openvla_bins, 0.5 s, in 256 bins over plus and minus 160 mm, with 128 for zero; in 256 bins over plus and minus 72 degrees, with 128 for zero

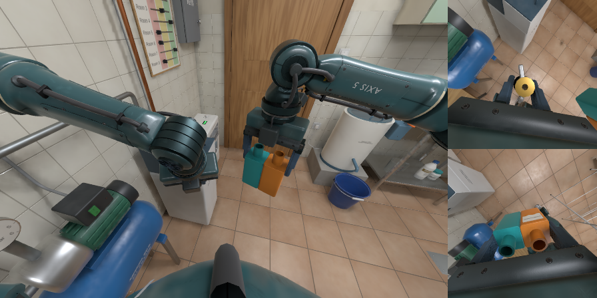R 103 30 364, 0 78 63, 83 35 -43, 95. L -77 85 396, -8 45 89, 98 -12 15, 33. Base. Head 1 39. Camera 576, 0 -78 -63

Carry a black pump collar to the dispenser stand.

128 128 128 128 128 128 211 128 128 128 128 128 128 55 154 118 124 128 128
